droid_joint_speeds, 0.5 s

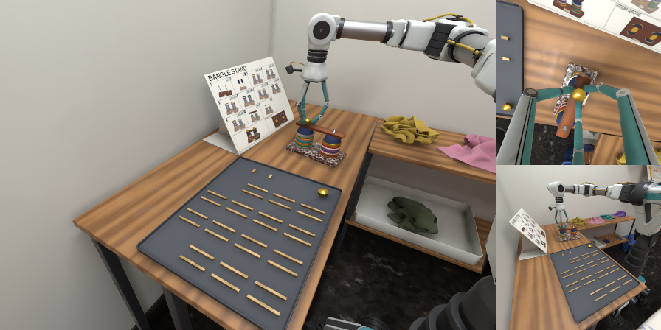R joints 107 75 -97 94 -88 93 -53, 513 -426 120, 0 0 -100, -31 -95 0, 23, tips 0 -17 198, 16 8 199, -16 10 199. Torso joints 251. Camera 270 389 485, 42 -71 -56, -85 -52 1

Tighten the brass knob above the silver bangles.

[0.03, 0.00, -0.03, 0.00, 0.00, -0.01, 2.21, 0.96, 0.000, 0.003, -0.002, -0.005, -0.001, -0.003, 0.003, -0.002, -0.002, -0.002]
